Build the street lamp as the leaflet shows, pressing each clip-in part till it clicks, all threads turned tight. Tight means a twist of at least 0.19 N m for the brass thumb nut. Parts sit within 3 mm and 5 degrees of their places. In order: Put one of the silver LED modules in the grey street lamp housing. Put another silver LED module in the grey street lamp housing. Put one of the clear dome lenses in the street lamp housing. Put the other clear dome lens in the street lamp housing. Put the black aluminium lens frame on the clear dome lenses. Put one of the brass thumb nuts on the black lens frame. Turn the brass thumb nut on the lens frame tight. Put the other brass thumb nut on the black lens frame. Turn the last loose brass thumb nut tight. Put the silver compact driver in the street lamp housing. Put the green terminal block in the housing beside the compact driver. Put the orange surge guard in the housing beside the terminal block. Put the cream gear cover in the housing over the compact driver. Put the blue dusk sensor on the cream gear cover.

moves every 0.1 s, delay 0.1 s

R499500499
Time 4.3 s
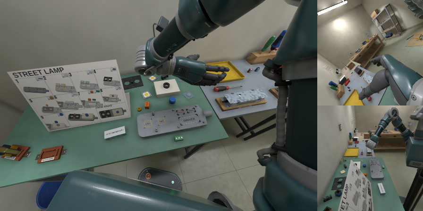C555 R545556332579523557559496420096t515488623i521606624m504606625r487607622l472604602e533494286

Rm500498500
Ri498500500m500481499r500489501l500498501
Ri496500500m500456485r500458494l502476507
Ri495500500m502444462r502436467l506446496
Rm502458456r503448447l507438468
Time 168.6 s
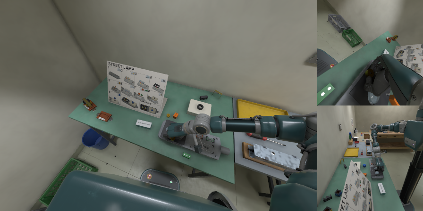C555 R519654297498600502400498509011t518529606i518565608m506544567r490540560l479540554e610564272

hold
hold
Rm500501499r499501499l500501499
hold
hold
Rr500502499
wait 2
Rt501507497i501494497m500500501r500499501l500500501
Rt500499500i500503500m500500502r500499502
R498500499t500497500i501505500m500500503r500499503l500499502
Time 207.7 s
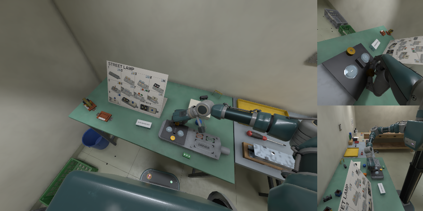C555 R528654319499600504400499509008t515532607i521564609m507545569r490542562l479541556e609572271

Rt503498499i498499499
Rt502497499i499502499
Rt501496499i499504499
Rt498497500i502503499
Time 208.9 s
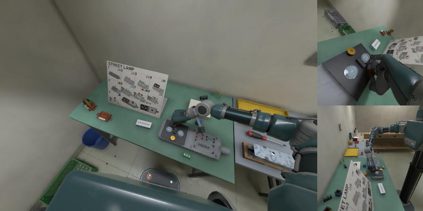C555 R527654319499600504400499509004t505534606i529560608m507545569r490542562l479541556e609572271

Rt509507497
Rt509507497
Rt510507496i494491495
Rt510508495i494491494
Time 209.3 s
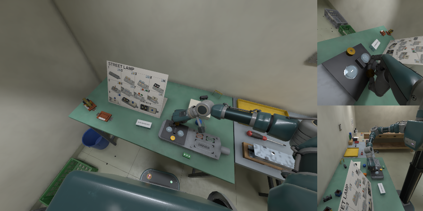C555 R527654319499600505400499509005t508533607i527561609m507545569r490542562l479541556e609572271

Rt510508495i494491494
Rt510509495i496489494
hold
hold
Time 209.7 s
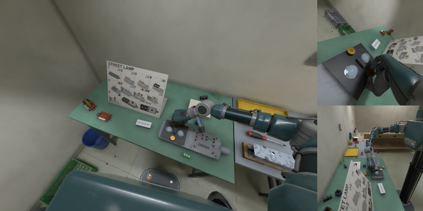C555 R528654319499600504400499509009t515531607i519565609m507545569r490542562l479541556e609572271

Rt503497499i499501499
Rt502496499i499504499
Rt500497500i500504499
Rt494498500i505502499
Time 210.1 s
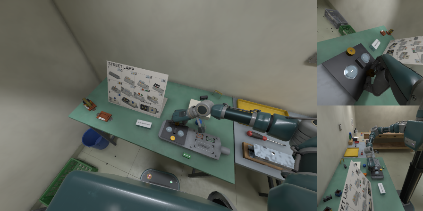C555 R527654319499600504400499509014t518528606i517567608m507545569r490542562l479541556e609572271

Rt488501500i510498500
Rt486503500i513495500
Rt490504500i508494500
Rt498507500i502493499
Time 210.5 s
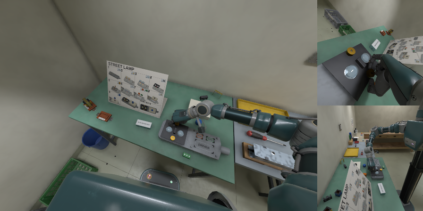C555 R527654319499600504400499509012t505528606i529565608m507545569r490542562l479541556e609572271

Rt505511498i495490497
Rt508513497i493488496
Rt509508498i494491496
Rt509507497
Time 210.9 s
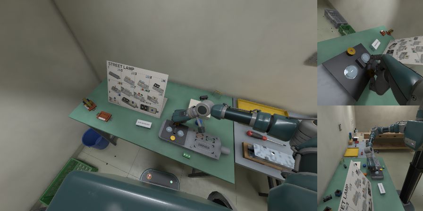C555 R527654319499600504400499509003t505535607i528560609m507545569r490542562l479541556e609572271

Rt509507496
Rt509507495i494491494
Rt510508495
Rt511508495i494491494
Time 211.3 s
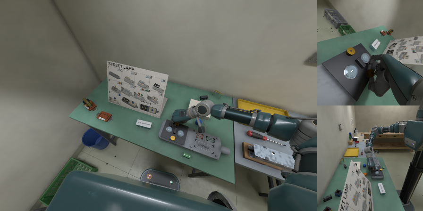C555 R528654319499600504400499509006t509533607i526562609m507545569r490542562l479541556e609572271

Ri495490494
Rt509509495
hold
Rt503497500i499499499
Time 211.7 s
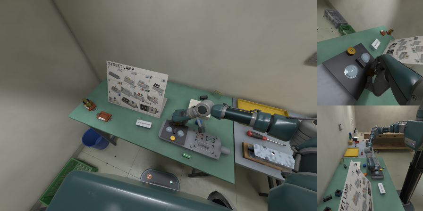C555 R528654319499600504400499509009t516531607i518565609m507545569r490542562l479541556e609572270

Rt502496500i499503499
Ri500504499
R499500499t497498500i503503500
Rt491500500i509500500
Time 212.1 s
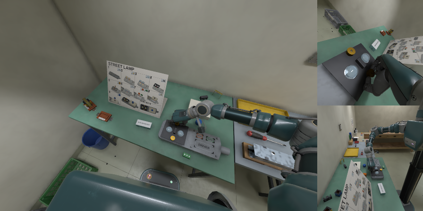C555 R527654319499600504400499509014t518527607i517568608m507545569r490542562l479541556e609572271

Rt486502500i512496500
Rt487503500i510495500
Rt494506499i504493499
Rt503509498i498491497
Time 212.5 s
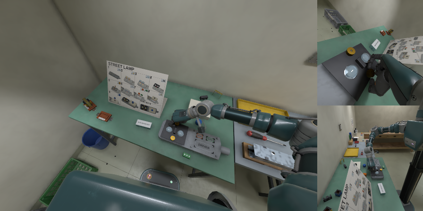C555 R527654319499600504400499509011t504529607i530564608m507545569r490542562l479541556e609572271

Rt508512497i494488496
Rt509509498i494490496
hold
Rt509507497i494491495
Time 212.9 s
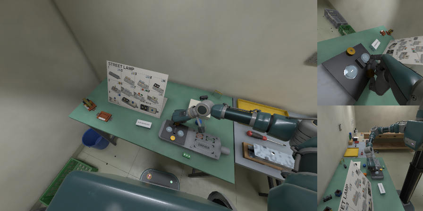C555 R527654319499600504400499509003t506534607i529560609m507545569r490542562l479541556e609572271

Rt509507496
Rt510507496i493491495
Rt510508495i493491494
Rt511508495i494491494
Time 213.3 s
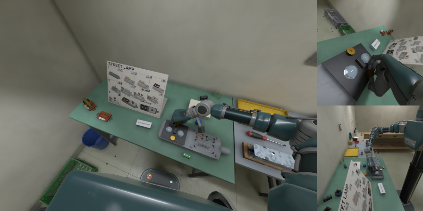C555 R527654319499600504400499509006t509533607i525562609m507545569r490542562l479541556e609572271

hold
Rt508509495
Rt503497500i498499499
Ri498502499
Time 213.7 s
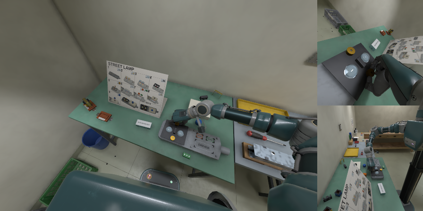C555 R527654319499600504400499509009t516531607i519565609m507545569r490542562l479541556e609572270

Rt502496499i498504499
Rt499497499i501503499
Rt494499500i506501500
Rt488501500i511498500
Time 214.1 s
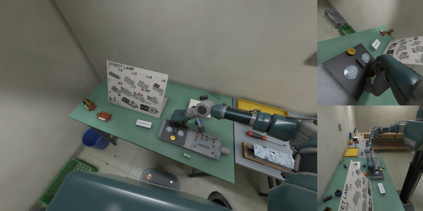C555 R527654319499600504400499509015t517526606i518568608m507545569r490542562l479541556e609572271

Rt486503500i512495500
Rt491505500i507494500
Rt499508500i501492499
Rt506512498i495489497
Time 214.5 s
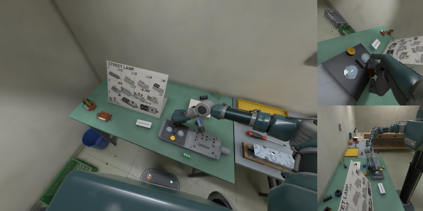C555 R527654319499600504400499509009t503530607i530563608m507545569r490542562l479541556e609572271

Rt508512496i493488495
Rt509507498i494491496
Rt509507497
Ri494492495
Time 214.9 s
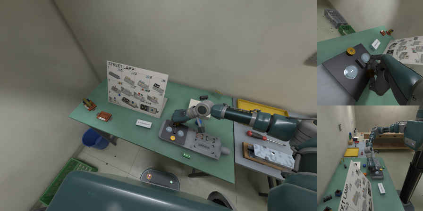C555 R527654319499600504400499509003t507534607i528560609m507545569r490542562l479541556e609572271

Rt509507496
Rt510508495i494492494
Rt510508495
Rt509509494i495490494
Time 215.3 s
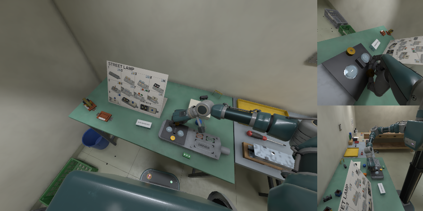C555 R528654319499600504400499509007t511532607i524563609m507545569r490542562l479541556e609572271

Rt508509495i497489495
hold
Rt503497499i499500499
Rt502496499i498504499
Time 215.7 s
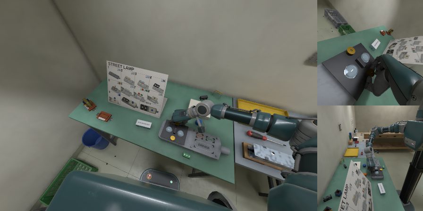C555 R527654319499600504400499509010t517530607i518565609m507545569r490542562l479541556e609572270

Ri499504499
Rt496498500i504502500
Rt490500501i510499500
Rt486502501i513496500
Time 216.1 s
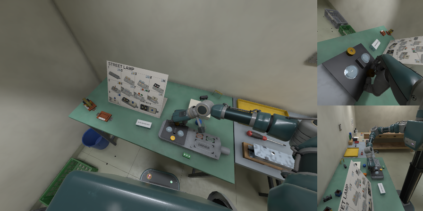C555 R527654319499600504400499509015t516527606i520568608m507545569r490542562l479541556e609572271

Rt488504500i509494500
Rt496506499i503493499
Rt503510498i496490497
Rt508513497i493488495
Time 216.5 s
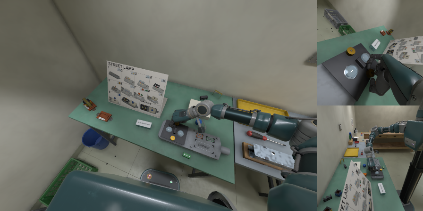C555 R527654319499600504400499509007t504531606i530561608m507545569r490542562l479541556e609572271

Rt509509498
Ri494491496
Rt509507497i494491495
Rt509507496i494491494
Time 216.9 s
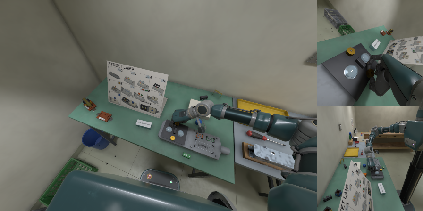C555 R527654319499600505400499509004t507534607i528560609m507545569r490542562l479541556e609572271

Rt510508495i494491494
Rt510508495
Rt510508495i495490494
Rt509509495
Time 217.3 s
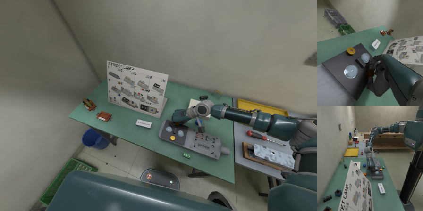C555 R528654319499600504400499509007t512532607i522564609m507545569r490542562l479541556e609572271

hold
Rt503498500i498499499
Rt503497500i499503499
Rt502496499i499504499
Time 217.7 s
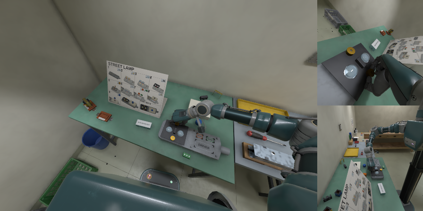C555 R527654319499600504400499509011t517530607i518565609m507545569r490542562l479541556e609572271

Rt498497499i501503499
Rt492499500i507500500
Rt487502500i512497500
Rt487504500i512495500
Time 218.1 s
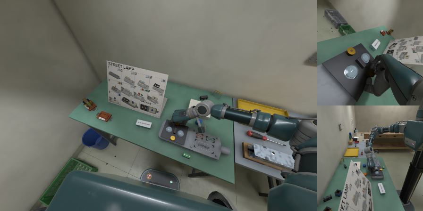C555 R527654319499600504400499509015t513527607i522568608m507545569r490542562l479541556e609572271

Rt493505500i506494500
Rt501508499i499491498
Rt507512498i494488496
Rt508512497i493489495
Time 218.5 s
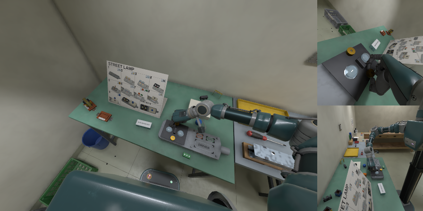C555 R527654319499600504400499509004t505533606i530560608m507545569r490542562l479541556e609572271

Rt508508498i494491496
Rt509507497i494491495
Ri494491494
Rt510507496i493491494
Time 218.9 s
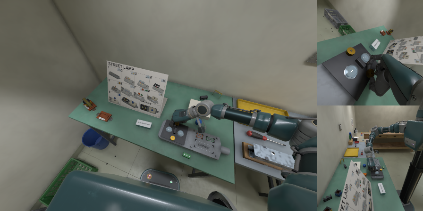C555 R527654319499600505400499509004t507534607i528560609m507545569r490542562l479541556e609572271

Rt510508495i493491494
Rt510508495i494491494
Rt509509495i496489494
Rt508509495
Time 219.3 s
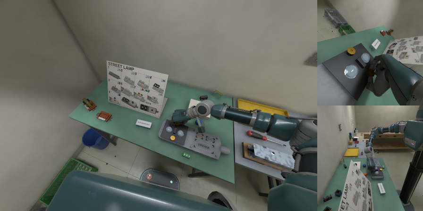C555 R528654319499600504400499509008t514532607i520565610m507545569r490542562l479541556e609572271

hold
Rt503497500i500501499
Rt502496500i500504499
Rt499497499
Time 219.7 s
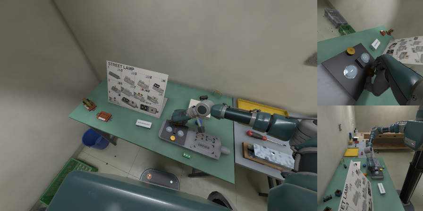C555 R527654319499600504400499509011t518529607i517565609m507545569r490542562l479541556e609572271

Rt494498500i505502500
Rt488501500i510498500
Rt486503500i513495500
Rt490505500i509494500
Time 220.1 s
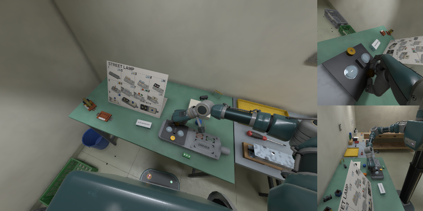C555 R527654319499600504400499509014t510527607i525567609m507545569r490542562l479541556e609572271

Rt498507499i502493498
Rt505511498i495490497
Rt509512497i493488495
Rt509508498i494491496
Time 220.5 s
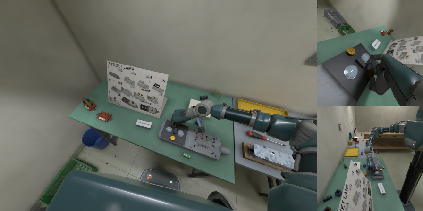C555 R527654319499600504400499509004t505534606i529560608m507545569r490542562l479541556e609572271

hold
Rt509507496i493491494
R499501499t509508495
R499501499500500500500t510508495i494491494
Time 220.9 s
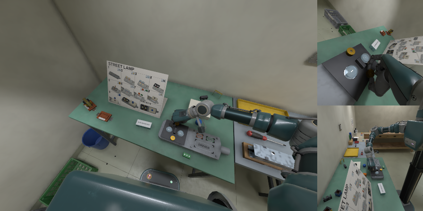C555 R527654319499600504400499509006t508533607i527562609m507545569r490542562l479541556e609572271

Rt510508495i494490494
Rt510508495
Ri496489494
Rt507510495
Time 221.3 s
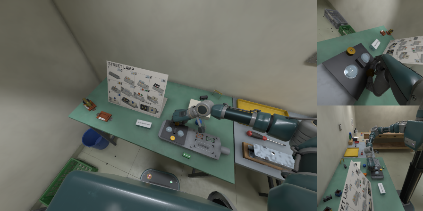C555 R527654319499600504400498509009t514531607i520565609m507545569r490542562l479541556e609572271

Rt503498500i498500499
Rt502496500i499503499
Ri500504499
Rt497498500i503502500
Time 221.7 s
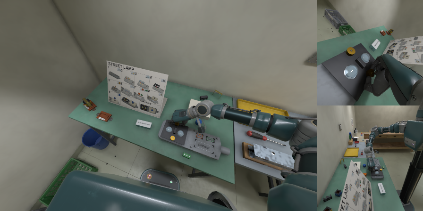C555 R527654319499600504400498509013t518528607i517567608m507545569r490542562l479541556e609572271

Rt491500500i508500500
Rt486502500i512496500
Rt487503500i511495500
Rt494505499i505493499
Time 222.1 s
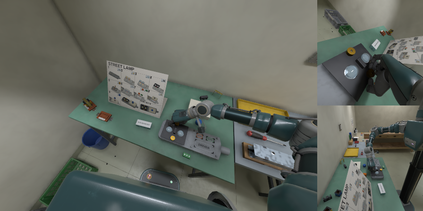C555 R527654319499600504400498509013t507528607i527566608m507545569r490542562l479541556e609572271

Rt503509498i498491497
Rt508513497i493488496
Rt510509498i494490496
Ri494491496
